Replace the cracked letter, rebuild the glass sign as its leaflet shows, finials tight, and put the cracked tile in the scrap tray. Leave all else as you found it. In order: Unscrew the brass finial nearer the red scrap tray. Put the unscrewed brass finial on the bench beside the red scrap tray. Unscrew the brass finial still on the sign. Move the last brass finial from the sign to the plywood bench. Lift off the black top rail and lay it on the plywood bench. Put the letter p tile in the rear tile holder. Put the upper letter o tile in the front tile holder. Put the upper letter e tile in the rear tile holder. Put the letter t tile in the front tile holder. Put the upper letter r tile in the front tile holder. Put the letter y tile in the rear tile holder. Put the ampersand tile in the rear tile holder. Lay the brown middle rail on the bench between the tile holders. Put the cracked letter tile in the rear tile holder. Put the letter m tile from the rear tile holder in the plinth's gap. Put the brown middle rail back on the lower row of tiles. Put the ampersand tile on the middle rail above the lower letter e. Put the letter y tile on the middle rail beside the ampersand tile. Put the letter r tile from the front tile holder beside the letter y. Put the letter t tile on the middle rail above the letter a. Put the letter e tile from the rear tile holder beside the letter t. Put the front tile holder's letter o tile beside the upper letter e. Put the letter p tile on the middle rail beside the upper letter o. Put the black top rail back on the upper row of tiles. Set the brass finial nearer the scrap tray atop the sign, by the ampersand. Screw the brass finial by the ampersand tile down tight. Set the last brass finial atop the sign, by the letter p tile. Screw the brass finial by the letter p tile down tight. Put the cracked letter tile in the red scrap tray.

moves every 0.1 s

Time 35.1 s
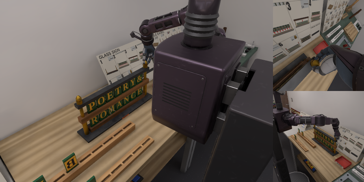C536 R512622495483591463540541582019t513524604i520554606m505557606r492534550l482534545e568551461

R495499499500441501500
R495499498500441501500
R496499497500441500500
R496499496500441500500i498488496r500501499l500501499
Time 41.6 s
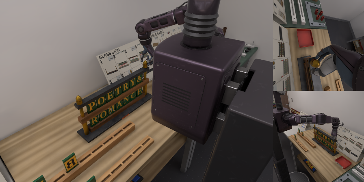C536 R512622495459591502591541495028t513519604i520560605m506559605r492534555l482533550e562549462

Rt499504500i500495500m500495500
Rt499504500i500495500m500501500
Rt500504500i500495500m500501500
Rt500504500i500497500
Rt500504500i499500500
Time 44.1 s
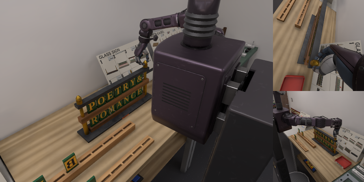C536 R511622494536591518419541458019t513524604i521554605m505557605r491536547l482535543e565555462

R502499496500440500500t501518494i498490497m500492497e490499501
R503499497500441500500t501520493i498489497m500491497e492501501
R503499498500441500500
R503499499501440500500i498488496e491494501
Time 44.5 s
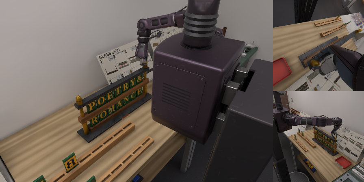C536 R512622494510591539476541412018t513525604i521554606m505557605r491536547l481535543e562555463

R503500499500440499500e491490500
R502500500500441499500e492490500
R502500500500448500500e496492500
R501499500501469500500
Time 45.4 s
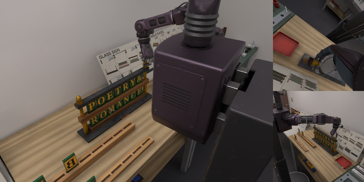C536 R512622494475591532555541427019t513524604i521555606m504557605r491536547l481535543e560550462

Rt500497500i501502500m500503500
Rt500496500i500504500m500505500
Rt500491500i500510499m500507500r500500501l500500501
Rt500492500i499510499m500504500r500498505l501498504
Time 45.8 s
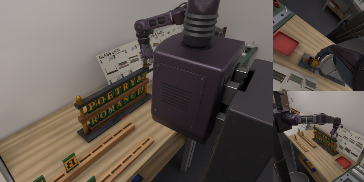C536 R512622494475591532555541427032t513518604i521562605m504563605r491536547l481535543e560551462

Ri499507499m501502500r500499504l500499503
Rt500498500i499501500l501498504
Rr501498503l500500502
Rr501498503
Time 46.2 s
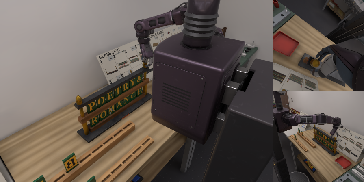C536 R512622494475591532555541427037t513514604i520565605m505564605r492533552l482533548e560551462

R499499498500515500500i500499500l500500501
R498499498500536500500r500501502l501499502e499500500
R497499497500551500500
R496499498500555500500
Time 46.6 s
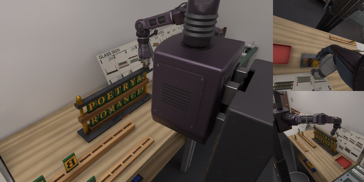C536 R511622494495591540511541409037t513514604i520564605m505564605r492534555l482533549e559551462

R497499498500556500500l500500501e503499500
R498499499500555500500
R497499500500555500500
R498500500500555500500
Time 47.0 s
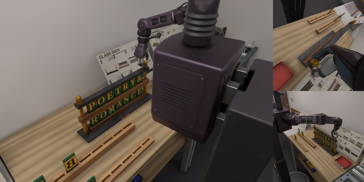C536 R511622494525591532444541428037t513514604i520564605m505564605r492534555l482533550e561550462

R498500501500555500500e512506499
R498499501500555500500
R499499501500555501500e516509498
R500499501500556504500
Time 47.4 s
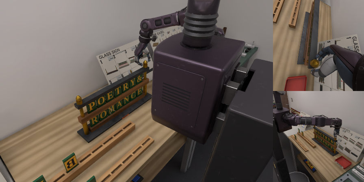C536 R511622494540592506409540488037t513514604i520564605m505564605r492534555l482533550e566553462

R502501501501555507500
R502501501502555509500
R502502500504556510500
R502503499506555509500
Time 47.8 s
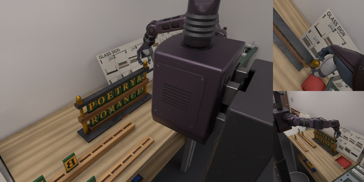C536 R512623495523596484423528558037t513514604i520564605m505564605r492534555l482533550e576555460

R501502498508556508500
R501502498509556507500
R501502498511556505500
R500503498511556502500
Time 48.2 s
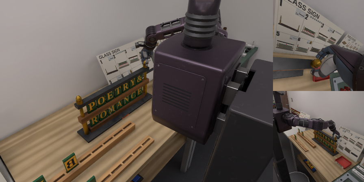C536 R512624494502599487486513598037t513514604i520564605m505564605r492534555l482533550e578556459

R499503499511553500500e467497509
R498504498510549498500e456486509
R499502498508541497500e451478507
R500499499505524498500
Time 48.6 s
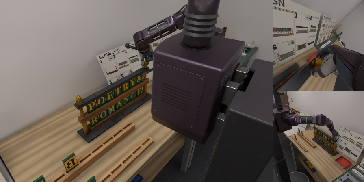C536 R511625494499600499546501589037t513514604i520564605m505564605r492534555l482533550e562551462

R501498499502509499500
R502500499
hold
Rt500503500i500497500m500497500
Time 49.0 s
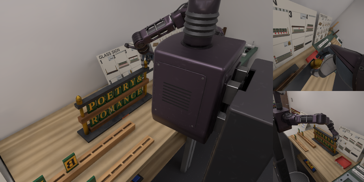C536 R512626495499600500549500587037t513514604i520564605m505564605r492534555l482533550e560550462

Rt500505500i500496500m500495500
Ri500496500
Rt500504500i500496500m500495500
Rt500504500i500496500m500495500
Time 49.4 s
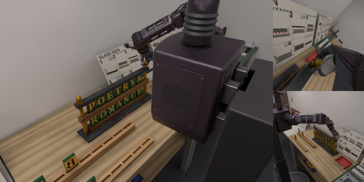C536 R512625494500600500549500587026t513520604i520559605m505558605r492534555l482533550e559550462

Rt500504500i500496500m500495500
Rt500504500i500496500m500495500
Rt500499500i500496500m500501500
R499499498500499500500i500496500
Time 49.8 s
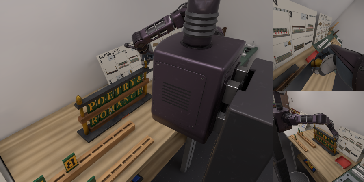C536 R512625494500600500549500587022t513521605i520555605m506556606r492534555l482533550e559550462

R499499498500489500500t500505499i500499500m500496499e506498499
R500499498500477500500t501517496i499493498m499490497r500500499l500500498
R500499498500469500500t502526491i498489496m499486494r500500497e531506496
R500499498500466500500t501522492m499488495l501500498e535515495
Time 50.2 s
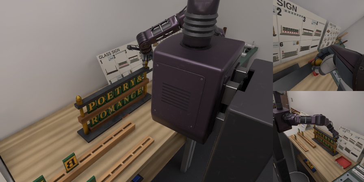C536 R511626494500600499518501598018t514524604i520554605m505555605r492534553l482533548e566550462

R501499498500466500500t501524491i498489496m500486494l501500498e537519493
R501499499500466500500t501526489i498487495m500485493r500500498e537518491
R501499499501466501500t501529487i498486494m500483492r500500498l500500498
R501498499501466501500i498486495r500500498l500500498
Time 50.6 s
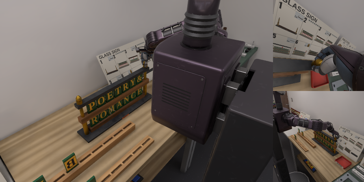C536 R511626494500600500471500596017t515525604i520554605m505555605r492534551l483533546e579557459

R501498499500466500500r500500498
R500499500500466500500r500500498l500500498
R500499499500466501500
R500499499500467501500
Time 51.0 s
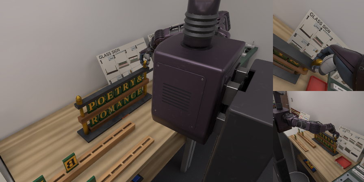C536 R512626494501600500430501571017t514525604i520554605m506555605r492533549l482533544e587558456

R500499500500466500500t500528487r499501499l500501499
R500499500500466500500
R500499500500466500500
R500499500500466500500
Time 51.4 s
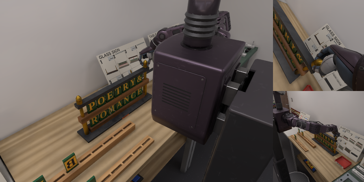C536 R512625494501600500405501531017t514525604i520553605m506555605r491534548l482534544e587559455

R500499500500467500500t500529487i498487495r500501499l500501499
R499499500500467501500
R499499499500466501500
R499498499500466501500
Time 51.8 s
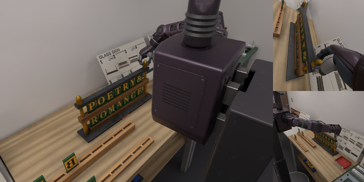C536 R512625494500600501401500484017t513525604i520553605m506555605r491535547l482535543e581559458

R499499500499466500500
R498499500499466500500
R498499499500466500500
R498499499500467500500
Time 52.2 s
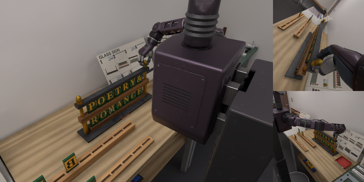C536 R512625494499600500419500441017t513525604i520553605m506555605r491535547l482535543e570561461

R498499499500477499500
R498499499500489499500
hold
hold
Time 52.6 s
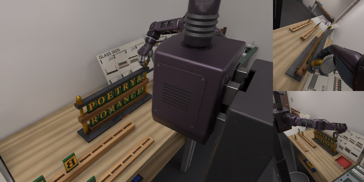C536 R512625494500600500429500430017t513525604i520553605m506555605r491535547l482535543e564562462

R499497499
R500495499
R500495499
hold
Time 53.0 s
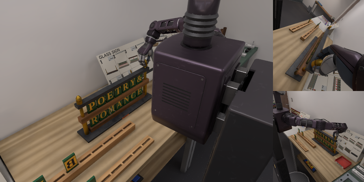C536 R512624494500600500429500430017t512525604i520553605m506555606r491535547l482535543e564562462

hold
hold
Rt505528488i498488496m499485494r500501500
Rt506528488
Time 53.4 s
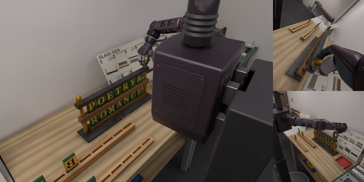C536 R512624495500600500429500430017t513525604i520553605m506556606r492536547l482535543e564562462

hold
R500499498
Rt502527488
Rt501527488m499486494
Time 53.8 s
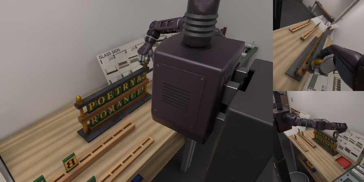C536 R512624494500600500429500430017t515525604i520554605m506555606r492536547l482535543e564562462

hold
hold
hold
R502492501500501500500
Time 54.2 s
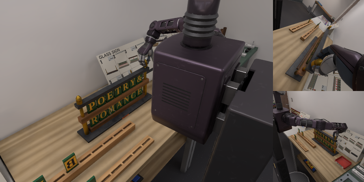C536 R512624495500600500429500430017t514525604i520554605m506555606r492536547l482535543e564562462

R505487504500503500500
R514491514500509500500e504494499
R523500523500515500500
R531508532500524500500
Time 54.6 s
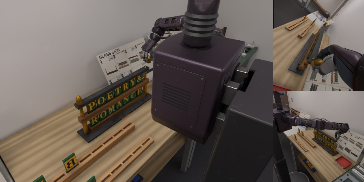C536 R519622502500600500419500442017t514525604i520554605m506555606r492536547l482535543e566560462

R534516536500531500500
R532520535501532500500
R528522530501530499500
R517524518501524499500
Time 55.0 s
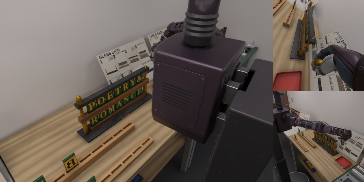C536 R531631516500600499402500481017t514525604i520554605m506555606r492536547l482535543e566566461

R505527506501518500500
R492528492501518500500e522510495
R483528481501521500500
R479533477501522500500
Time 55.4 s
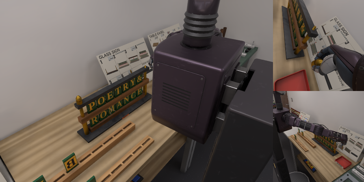C536 R527643513501600500400501509017t514525604i520554605m506556606r492536547l482535543e574570459

R480542477500521501500
R485551483500517501500
R490554489501513500500e489534495
R494551494501510500500e486540492
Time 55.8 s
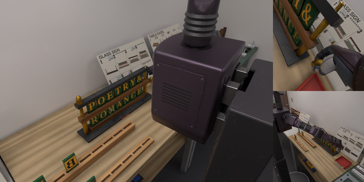C536 R522664508500600500405500531017t514525604i520554605m506556606r492536547l482535543e573578458

R498544496500508500500e486540490
R499531497500505500500e487531491
R500521497501503500500
R500510498
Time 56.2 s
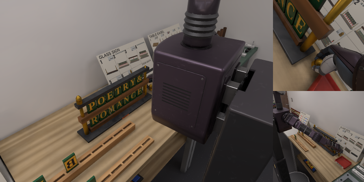C536 R522676507500600500407500537017t514525604i520554605m506556606r492536547l482535543e569590454

hold
hold
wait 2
R500500499
R501501499500501499500
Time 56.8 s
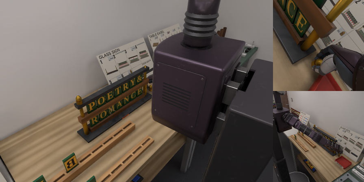C536 R522677507500600500407500537017t514525604i520554605m506556606r492536547l482535543e568591454

R501503499
R500504499
R499505498
R499504498
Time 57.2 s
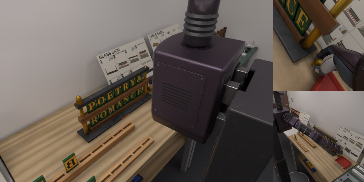C536 R522679507501600500407501538017t514525604i520554605m506555606r492536547l482535543e566593453

R500502498
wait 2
R500501499t502521492i498490497m499489496
Rt501507498i499497499m500496499
Rt500499500i500501500m500501500
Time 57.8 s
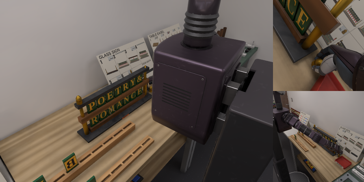C536 R522679507500600500408500538018t514524604i520554605m506556606r492536547l482535543e566594453

Rt500497500i500503500m500503500
Rt500496500i500505500m500505500
Rt499483500i500517500m500516499r500500501l500500502
Rt499482500i500519500m500517499r500498505l500499503
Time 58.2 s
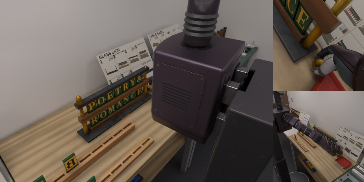C536 R523679507501600500408501538031t514518604i520561605m506563606r492536547l482535543e566594453

Rt499486500i500513500m500512499r500499504l501498505
Rt499494500i499504500m500504500l500499503
Rt499499500r500498503l500500503
Rr500498503l500500502
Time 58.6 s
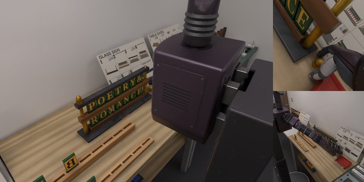C536 R523679507501600500407501538057t513505604i520574605m506574605r492534552l482533547e566594453

hold
Rr500500501
Rr500501501l500500501
R500496499
R499487499
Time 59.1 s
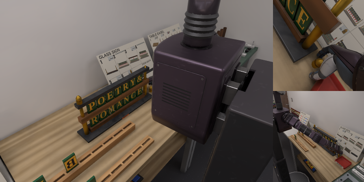C536 R523679507501600500407501538056t513505604i520574605m506574605r492533555l482533550e566594453

R499475499
R500466499
R500461498
R500455498500501500500
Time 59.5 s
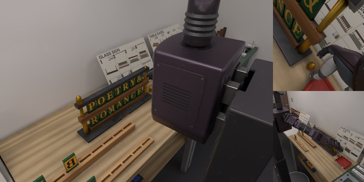C536 R522667507501600501408501538056t513505604i520574605m506574605r492534555l482533550e574583456

R500449498500503500500
R500443498500504500500
R499441498499504500500
R498439497499504500500
